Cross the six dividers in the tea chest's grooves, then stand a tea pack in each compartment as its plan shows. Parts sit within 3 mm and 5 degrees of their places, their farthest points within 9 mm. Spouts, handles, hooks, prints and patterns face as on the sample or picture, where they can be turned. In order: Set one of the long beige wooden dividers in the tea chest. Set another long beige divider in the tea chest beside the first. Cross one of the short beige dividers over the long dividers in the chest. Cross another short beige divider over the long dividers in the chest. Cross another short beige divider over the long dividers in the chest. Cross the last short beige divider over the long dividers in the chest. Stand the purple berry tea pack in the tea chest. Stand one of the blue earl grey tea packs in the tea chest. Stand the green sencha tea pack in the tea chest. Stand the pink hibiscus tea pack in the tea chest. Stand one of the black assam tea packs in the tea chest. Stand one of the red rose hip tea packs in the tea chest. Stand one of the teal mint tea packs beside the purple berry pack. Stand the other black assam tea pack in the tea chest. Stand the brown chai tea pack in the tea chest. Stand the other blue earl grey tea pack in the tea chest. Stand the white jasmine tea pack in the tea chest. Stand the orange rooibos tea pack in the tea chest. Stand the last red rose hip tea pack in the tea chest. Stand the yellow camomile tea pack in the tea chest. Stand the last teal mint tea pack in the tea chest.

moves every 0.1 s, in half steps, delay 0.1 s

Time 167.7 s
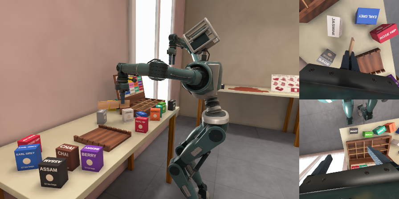C513 R547505614500600500464500407110e603470660 L462566505498600500535501406004e508510446

L561502588501536498500
L555502590502536501500
L550502592501538503500
L546500597499538502500e466480562
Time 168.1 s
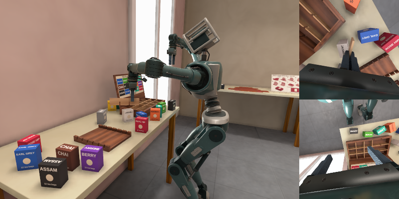C513 R547505614500600500464500407110e603470660 L474566525497600501508501400004e503508455

L540500597500538500500
L537502600500538500500
L537508600500538500500
L534514596499536502500
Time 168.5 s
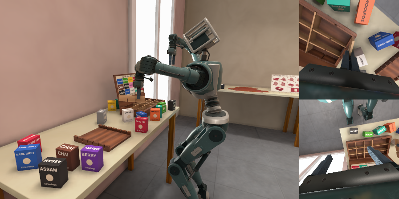C513 R547505614500600500464500407110e603470660 L483567546497600501480500402004e496505472

L530524589499536502500
L522536566501530503500
L513540539502522501500e491512539
L506532517502512501500
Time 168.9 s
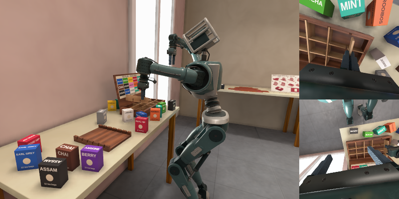C513 R547505614500600500464500407110e603470660 L488574560497600501459500409004e492507486

L500518504
L500510500500500500500
hold
hold
